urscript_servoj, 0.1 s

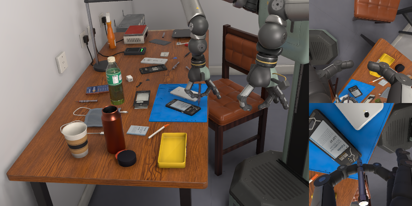R joints 114 27 -126 121 -56 7 9, 438 -117 59, 1 5 -100, -98 18 0, 5, tips 0 -13 129, 23 81 144, 0 10 131, -23 81 144. L joints 137 55 -123 125 -77 15 -25, 473 287 217, 18 1 -98, 98 -2 18, 26, tips 0 23 129, 23 -102 129, 0 -21 131, -23 -102 129. Torso joints 630. Base. Camera 1066 996 770, -30 -81 -49, -92 39 -8
servoj([1.9963, 0.4755, -2.1941, 2.1084, -0.9759, 0.1144, 0.1643]) # right
rq_move(245) # right
set_thumb([0.000, -0.013, 0.129]) # right
set_index([0.023, 0.081, 0.144]) # right
set_middle([0.000, 0.010, 0.131]) # right
set_ring([-0.023, 0.081, 0.144]) # right
servoj([2.3906, 0.9618, -2.1521, 2.1835, -1.3427, 0.2535, -0.4429]) # left
rq_move(202) # left
set_thumb([0.000, 0.023, 0.129]) # left
set_index([0.023, -0.102, 0.129]) # left
set_middle([0.000, -0.021, 0.131]) # left
set_ring([-0.023, -0.102, 0.129]) # left
set_torso([0.630])
set_base([0.000, 0.000, 0.0000])

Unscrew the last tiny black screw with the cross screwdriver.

servoj([2.0236, 0.4514, -2.2386, 2.0926, -0.9358, 0.1592, -0.3659]) # right
rq_move(255) # right
set_thumb([0.000, 0.008, 0.112]) # right
set_index([0.023, 0.082, 0.144]) # right
set_middle([0.000, -0.023, 0.098]) # right
set_ring([-0.023, 0.082, 0.144]) # right
rq_move(201) # left
set_thumb([0.000, 0.024, 0.129]) # left
set_base([0.000, 0.000, 0.0001])
